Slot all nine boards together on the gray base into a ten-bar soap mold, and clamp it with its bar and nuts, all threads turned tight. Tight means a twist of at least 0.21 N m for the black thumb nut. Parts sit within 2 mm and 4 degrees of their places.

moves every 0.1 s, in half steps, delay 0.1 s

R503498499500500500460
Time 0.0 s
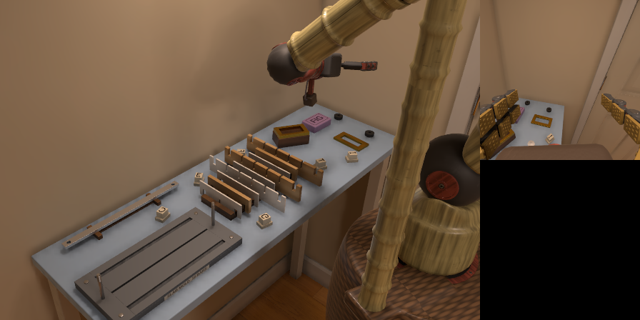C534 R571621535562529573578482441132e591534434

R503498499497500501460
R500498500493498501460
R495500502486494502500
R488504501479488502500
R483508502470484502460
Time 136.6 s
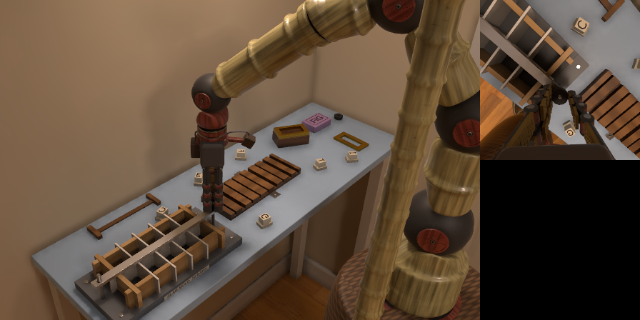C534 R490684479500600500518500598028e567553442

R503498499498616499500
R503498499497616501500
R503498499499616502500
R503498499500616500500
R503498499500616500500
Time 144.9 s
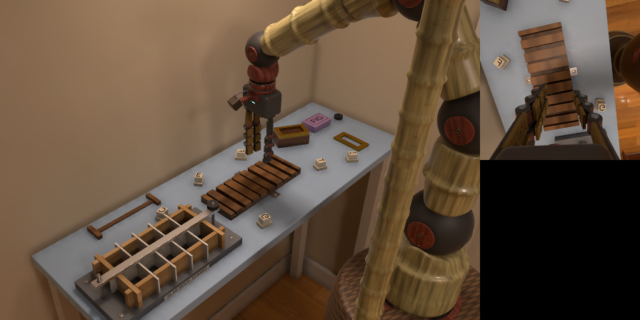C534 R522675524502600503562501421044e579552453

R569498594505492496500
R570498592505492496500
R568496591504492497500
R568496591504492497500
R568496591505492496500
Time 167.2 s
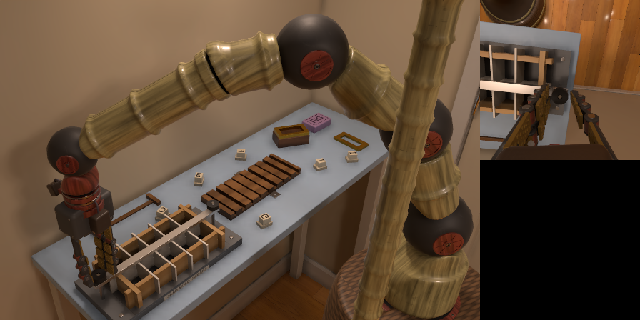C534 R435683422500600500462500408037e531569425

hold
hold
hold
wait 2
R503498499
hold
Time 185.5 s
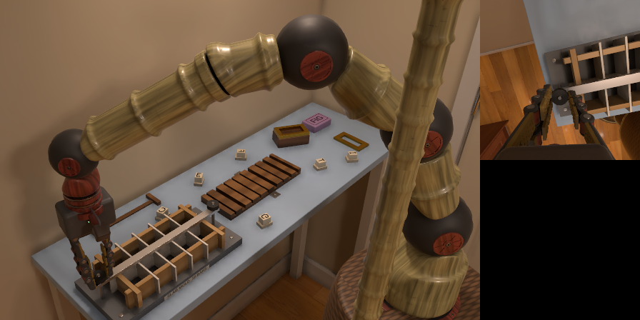C534 R436684422500600500592500540028e531569425

R504496497499620502500
R504496497499620502500
R503496499499622502500
R503496499500622500500
R503496499500620500500
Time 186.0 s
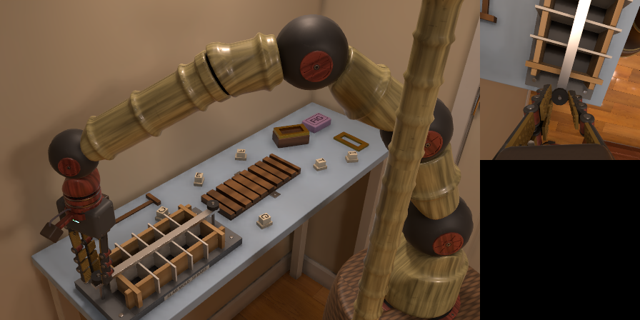C534 R436684422500600500577500436028e531569425

R503496499499612502500
R503496499499572502500
R503496499500528500500
hold
hold
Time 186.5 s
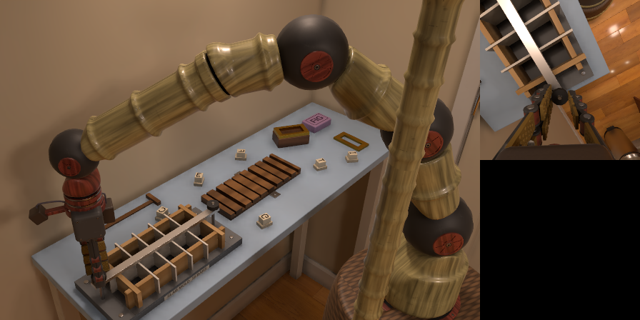C534 R436684422500600500533500406028e531569425

R503496499500498500510
R503496499500494500509
R503496499500488500500
R503496499500478500500
R503496499500444500500
R503496499500408500500
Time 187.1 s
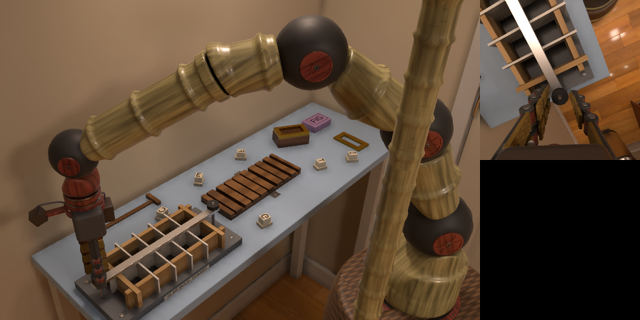C534 R436684422500600500546500411037e531569425

R503496499500390500500
R503498499500386500500
R503498499500386500500
R503496499500386500500
R503496499500386500500
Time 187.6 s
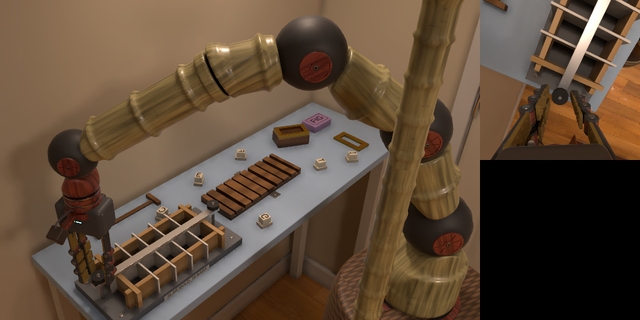C534 R435684422500600500600500491037e531569425

R503496499500386500500
R503496499500388500500
R503496499500388500500
R503496499500386500500
R504496500500386500500
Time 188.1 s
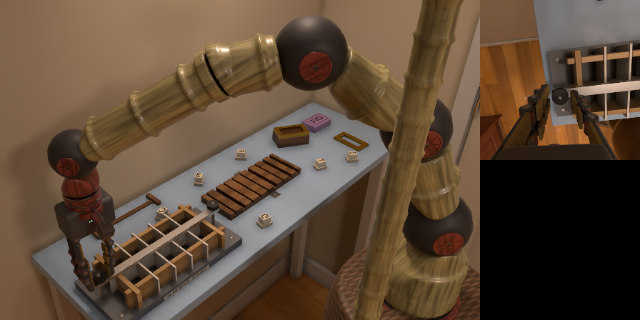C534 R435684422500600500559500581037e531569425

R504496500500386500500
R503496499500386500500
R503496499500386500500
R503496499500386500500
R503496499500386500500
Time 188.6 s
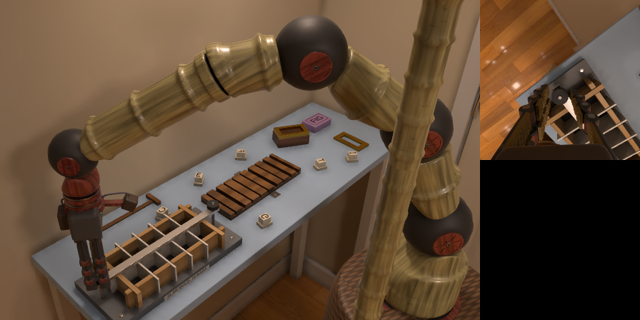C534 R436684422500600500460500592037e531569425

R503496499499388502500
R503496499499388502500
R503496499502386501500
R503496499502386501500
R504496497500386500500
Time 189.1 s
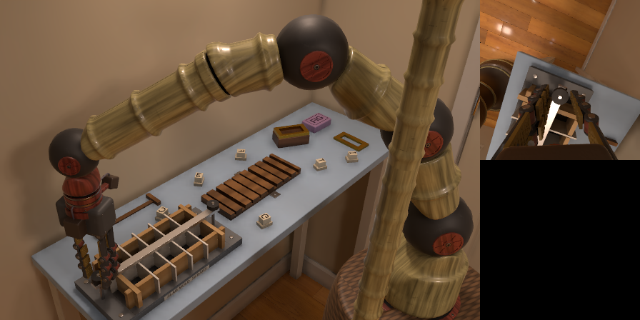C534 R435684422500600500401500512037e531569425

R503496499500386500500
R503496499500394500500
R503496499500432500500
Re489498499
hold
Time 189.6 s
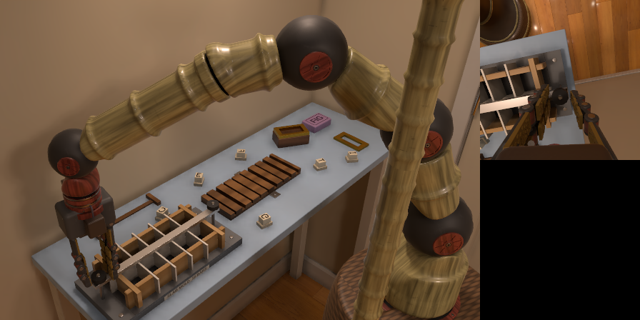C534 R435684422500600500423500436037e531569425

hold
R503498499500500500463
hold
hold
hold
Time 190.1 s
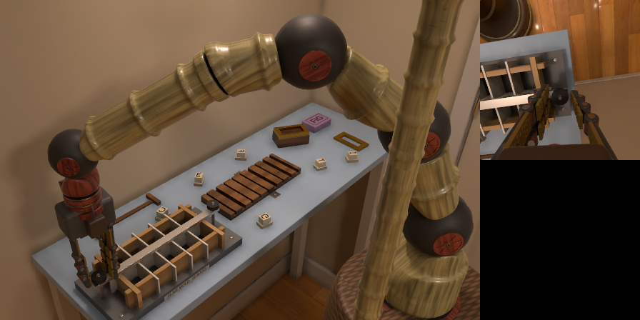C534 R436684422501600500424500436034e531569425

hold
hold
hold
hold
R503496499501508503500
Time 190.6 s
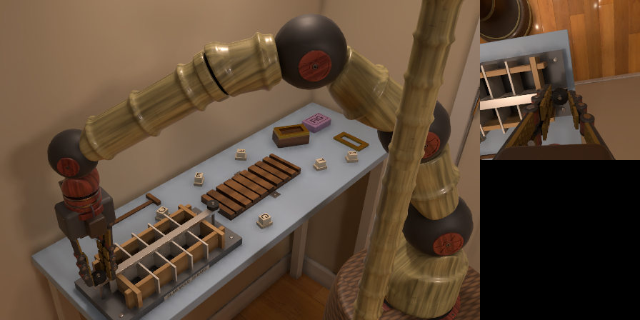C534 R435684422501600500423500436028e531569425

R503496499502548501500
R503496499500590500500
R503496499500610500500
R503496499500614500500
R503496499499616502500
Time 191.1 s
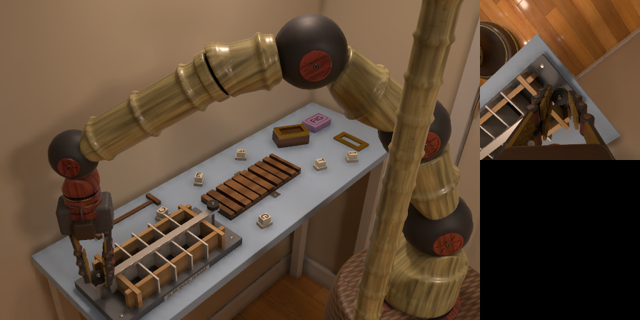C534 R435684422500600500400500505028e531569425

R503496499499616502500
R503496499500616500500
R503496499500616500500
R503496499500616500500
R503496499499614502500
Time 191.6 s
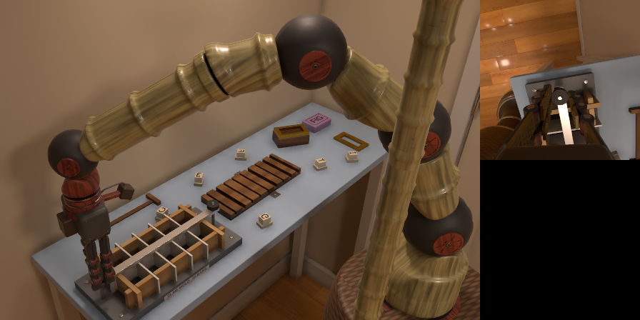C534 R435684422500600500455500589028e531569425

R503496499499614502500
R503496499500616500500
R504496497500616500500
R504496497500616500500
R504496497499616502500
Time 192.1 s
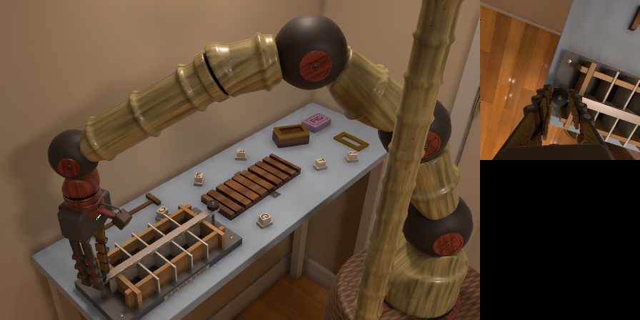C534 R435684422500600500555500584029e531569425

R504496497499614502500
R503496499500600500500
R503496499500584500500
R503496499500576500500
R503496499499572502500
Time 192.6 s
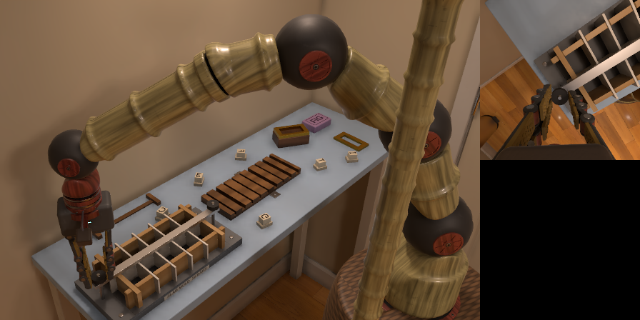C534 R436684422500600500599500514029e531569425

R503498499499572502500
R503498499499574502500
R503498499500574500500
R503496499500568500500
R503496499500544500500
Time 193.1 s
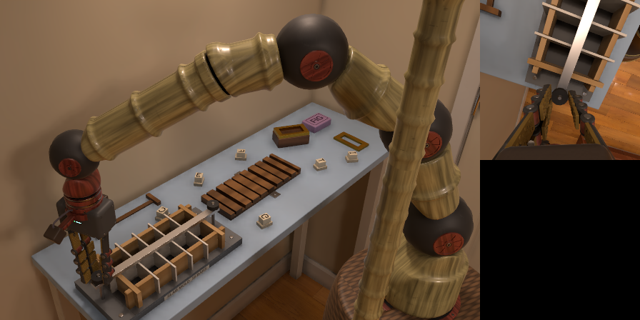C534 R436684422500600500588500452029e531569425

hold
hold
hold
R503496499500500500512
hold
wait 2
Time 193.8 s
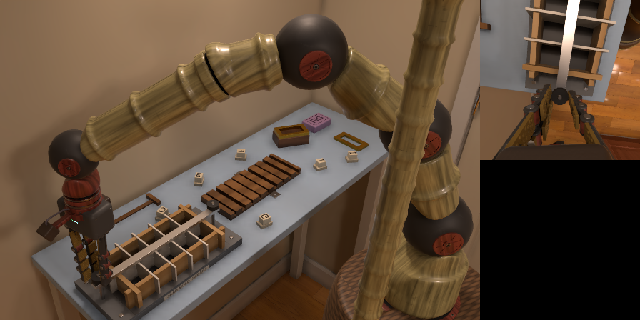C534 R435684422500600500584500446030e531569425

hold
hold
hold
hold
R506484501500498500500
R512472508500492500500
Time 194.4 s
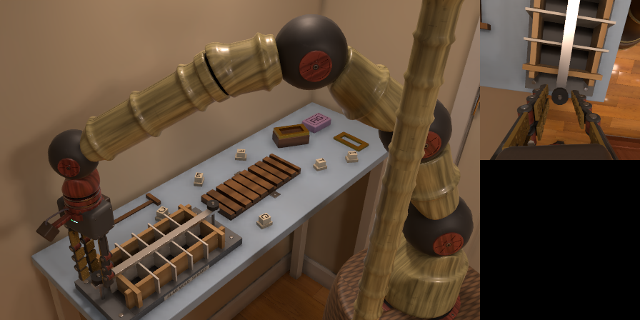C534 R436684422500600500584500446040e531569425

R526462524500474500500
R543462543500456500500
R561472561500436500500
R573486573500422500500
R577496578500414500500
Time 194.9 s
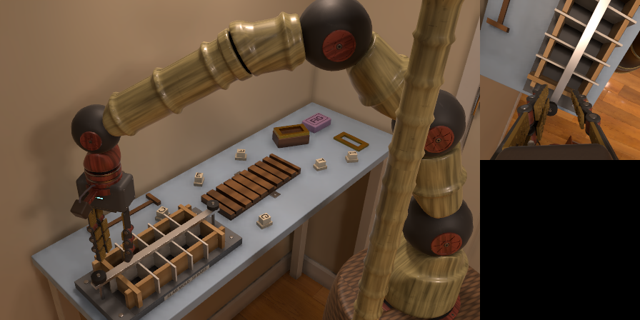C534 R448677434500600499599500488040e543561430

R577496578502412501500
R577496578503412499500
R579496579503414499500
R576496580501414498500
R578498580501412498500
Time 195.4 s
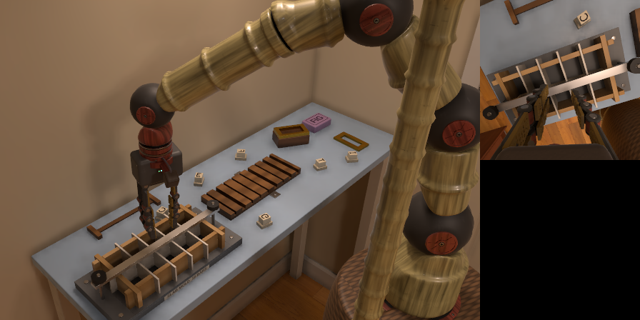C534 R467677455499600499578501563040e558555436

R579498579503412499500
R577498578503414499500
R573500573503418499500
R565508567503426499500
R548520547503446499500
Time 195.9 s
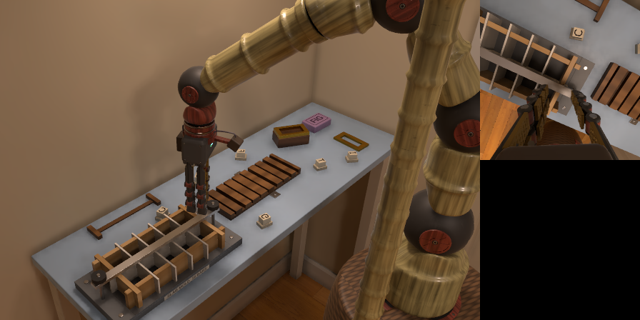C534 R486678475499600499514501599040e568552440

R530528529504468497500
R513526514503486499500
R505518503
hold
R504500497501500498500
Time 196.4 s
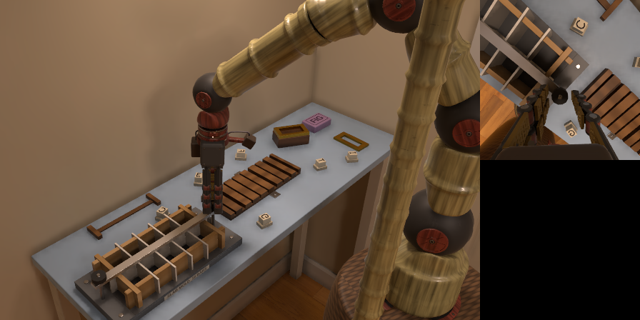C534 R490684479499600500499500600040e568553442

hold
hold
R503496499500500500460
R503496499
hold
hold
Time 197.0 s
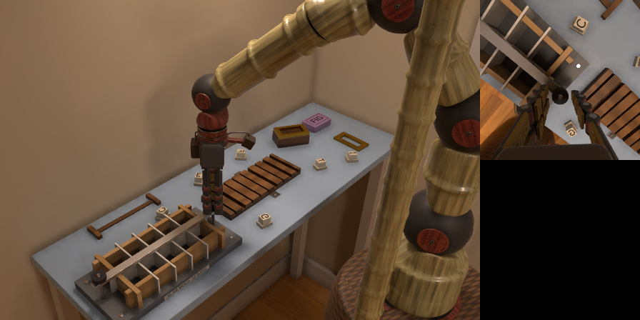C534 R490684479500600500499500600038e567553442

hold
hold
hold
hold
R503496499499506502500
